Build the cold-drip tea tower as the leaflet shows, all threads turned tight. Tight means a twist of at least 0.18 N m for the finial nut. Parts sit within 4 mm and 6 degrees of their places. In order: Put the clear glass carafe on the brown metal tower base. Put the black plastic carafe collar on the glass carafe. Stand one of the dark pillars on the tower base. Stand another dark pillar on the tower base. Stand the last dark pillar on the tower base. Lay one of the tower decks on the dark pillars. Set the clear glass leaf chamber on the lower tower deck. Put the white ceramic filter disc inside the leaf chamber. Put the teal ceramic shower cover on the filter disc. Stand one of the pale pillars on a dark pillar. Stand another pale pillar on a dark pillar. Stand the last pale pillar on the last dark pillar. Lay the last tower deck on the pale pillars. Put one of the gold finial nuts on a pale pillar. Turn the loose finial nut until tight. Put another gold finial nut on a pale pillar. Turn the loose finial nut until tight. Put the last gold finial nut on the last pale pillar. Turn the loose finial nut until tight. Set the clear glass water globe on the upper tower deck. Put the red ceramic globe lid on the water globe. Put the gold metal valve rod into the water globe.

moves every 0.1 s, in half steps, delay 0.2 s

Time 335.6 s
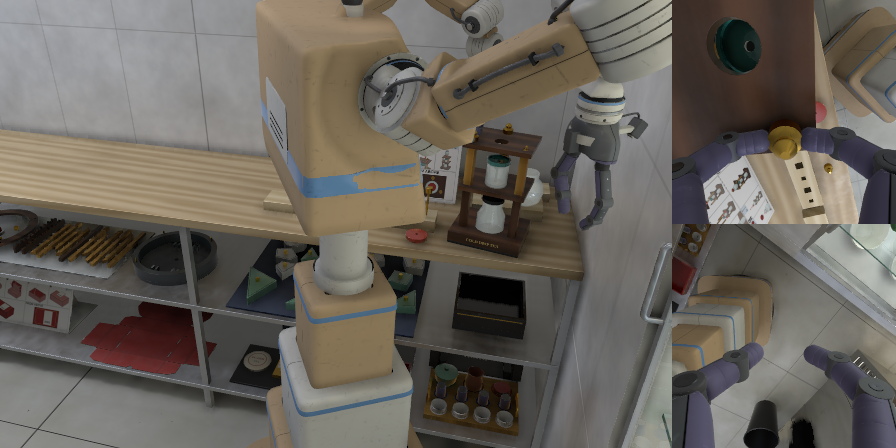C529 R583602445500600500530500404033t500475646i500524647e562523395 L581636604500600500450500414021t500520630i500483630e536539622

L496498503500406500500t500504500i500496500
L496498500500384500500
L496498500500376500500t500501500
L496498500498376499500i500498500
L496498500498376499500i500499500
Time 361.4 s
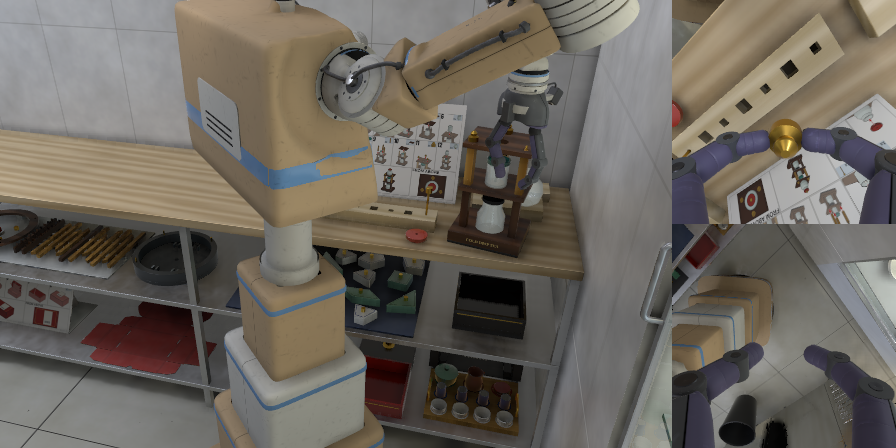C529 R568602477500600500554500416033t500475646i500524647e561523424 L505658640500600500426500567021t500520629i500483630e457567648

L503440535500406500500e507442495
L503442532500408500500e508450494
L503442532500406500500e505456494
L501442534500406500500e507460493
L501442534500408500500e504462493
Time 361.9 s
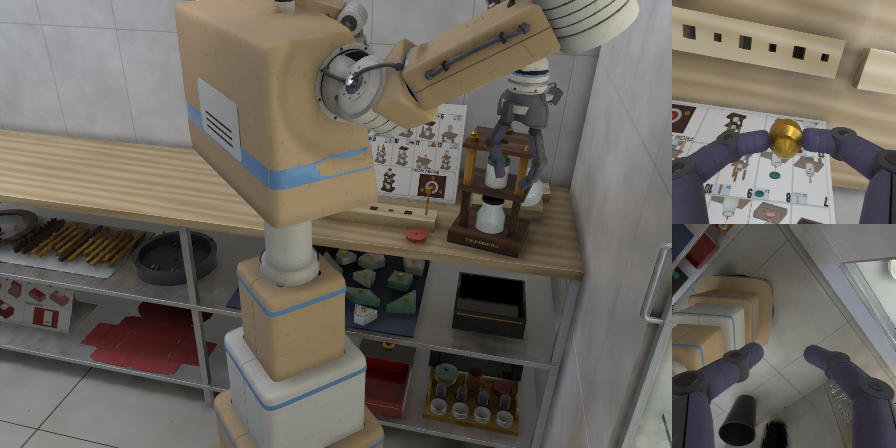C529 R568602477500600500554500416033t500475646i500524647e561523424 L506643650500600500401500488021t500520629i500483630e456553648

L501440534500406500500e507470493
L503440532500406500500e512466490
L503444532500410500500e515470489
L503448530500416500500e515476489
L500460521501436501500e514482491
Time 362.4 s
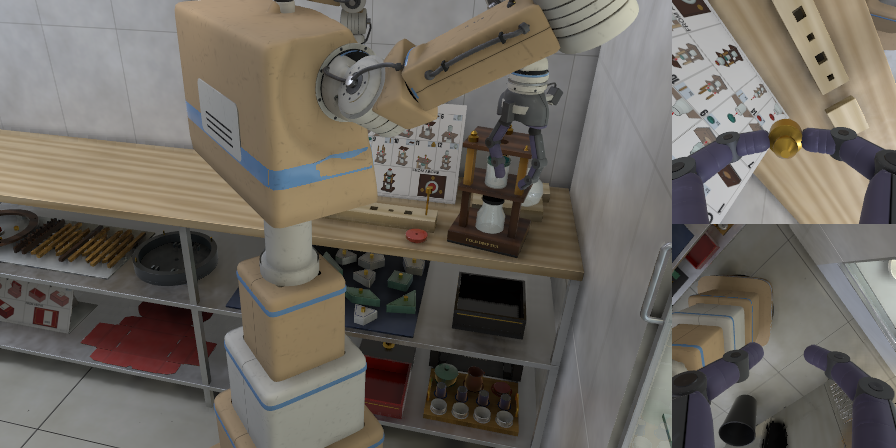C529 R568601477500600500554500416033t500475646i500524647e561523424 L507628659500600500442500418021t500520629i500483630e456544646

L499470516501454501500e514484491
L499482507500476500500e510486493
Le507496495
hold
hold
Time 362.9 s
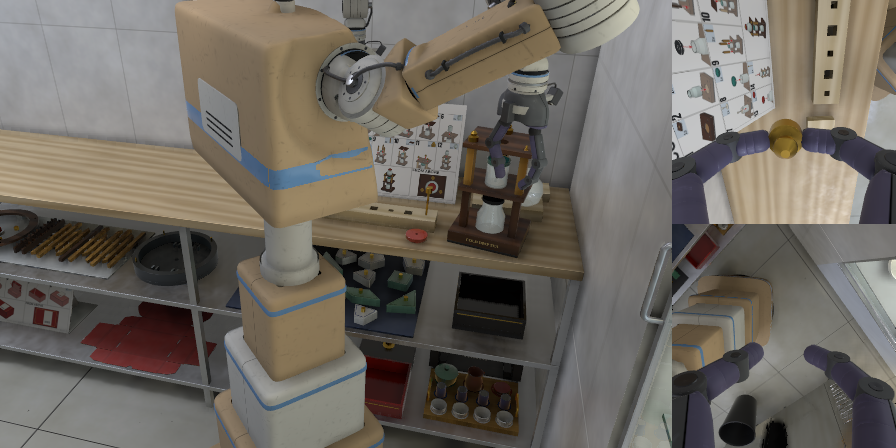C529 R568602477500600500554500416033t500475646i500524647e561523424 L507622663500600500475500403021t500520629i500483630e458540645

hold
hold
hold
L497498497
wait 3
B502498496
B508493482
B515486464
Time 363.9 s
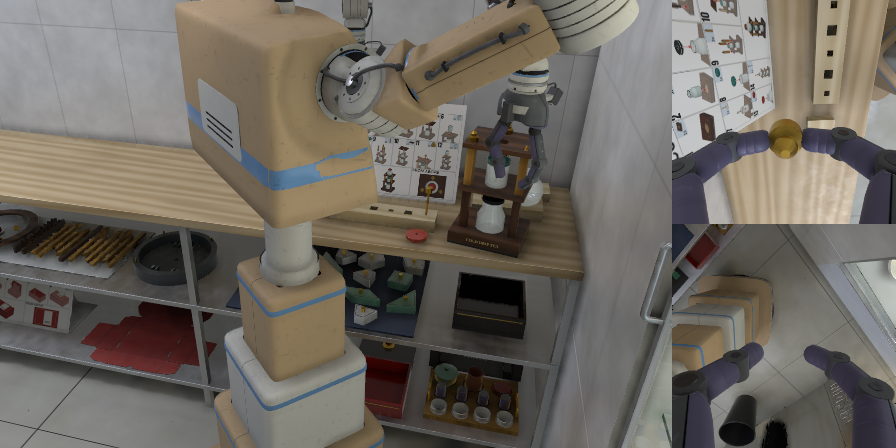C529 R568601477500600500553500415033t500475646i500524647e561523423 L508623663500600500474500403021t500520629i500483630e459540645

L507496492502500501500 B521479449
B525474440
B527474438
B524477443
B518482456
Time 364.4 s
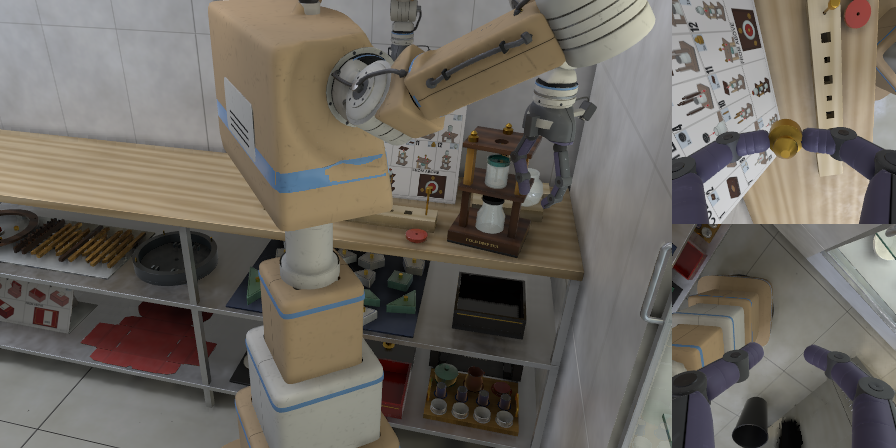C529 R575602455500600500537501407033t500475646i500524647e558524404 L549623648500600500457500410021t500520629i500483630e497540640

B511489474
B506496487
B510499484
B519500471
B528499457
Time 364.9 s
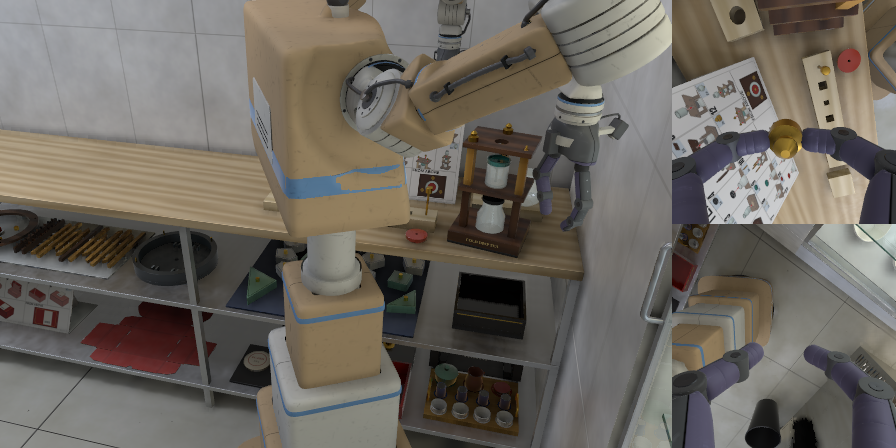C529 R575601444501600500528500404033t500475646i500524647e554523394 L568622639500600500448500414021t500520629i500483630e517540636

Li500508496 B534498448
B536497444
L495494496 B535497446
B528498456
B521499467
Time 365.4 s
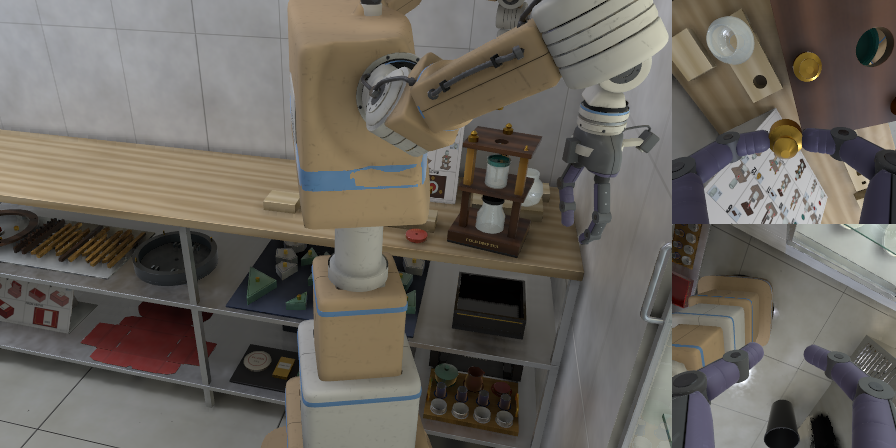C529 R581602432500600500510500401033t500475646i500524647e550523387 L609623625499600500434500425021t500520629i500483630e556540631

B510500484
hold
hold
hold
hold
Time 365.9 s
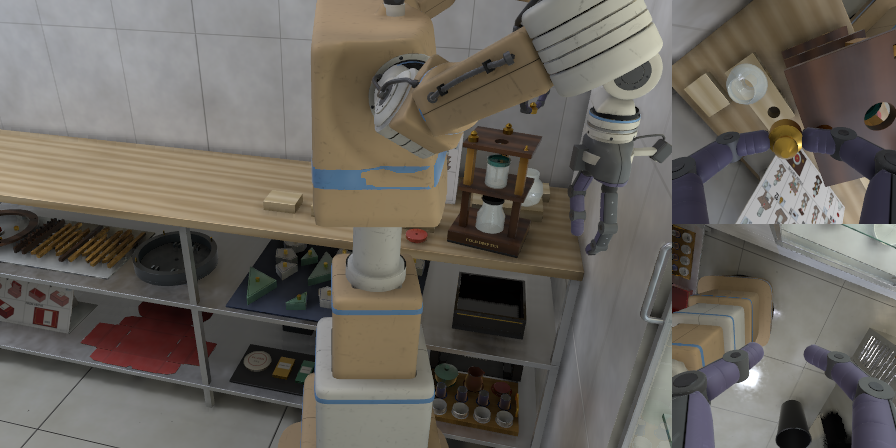C529 R580601428500600500504500400033t500475646i500524647e547524385 L620622619500600500429500429021t500520629i500483630e568540629

hold
hold
hold
hold
L489498477498516500500
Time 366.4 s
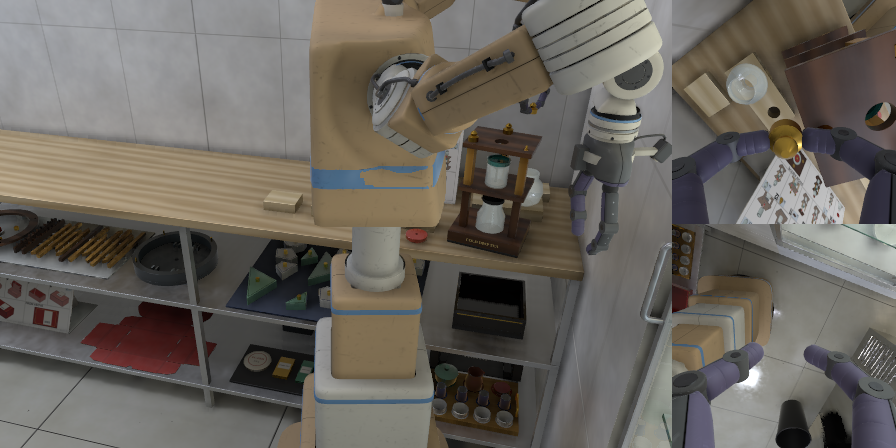C529 R580602428500600500504500400033t500475646i500524647e548523385 L620623619500600500429500429021t500520629i500483630e569540628

R498498500 L482502453498534500500
L475504429498552498500
L471504418497562497500
L469504411494568499500
L470508415494564499500e515494481
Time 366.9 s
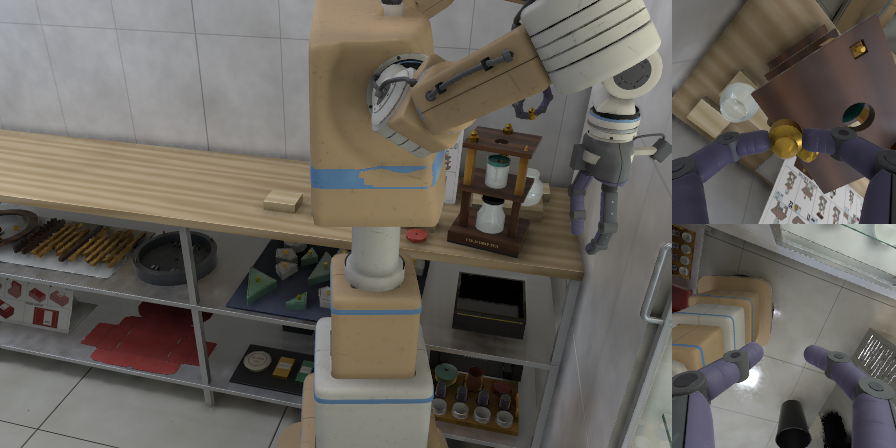C529 R580602428500600500504500400033t500475646i500524647e548523385 L616624606501600499410501457021t500520629i500483630e568540629

L473516426496554499500
L480522444496542499500
L487528468498524500500
L492526488498510500500
L497516497
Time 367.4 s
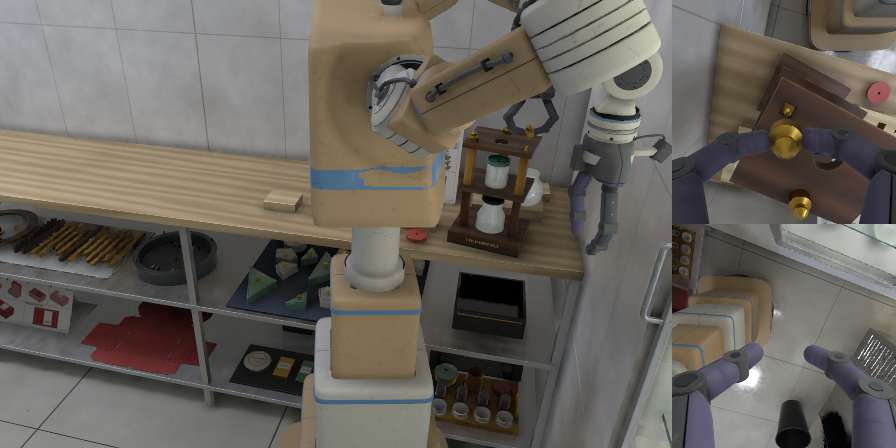C529 R580602428500600500504500400033t500475646i500524647e548523385 L611629589501600496400501498021t500520629i500483630e572540625

L498504500
hold
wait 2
L498502502500500502500
L498506502
L498510500
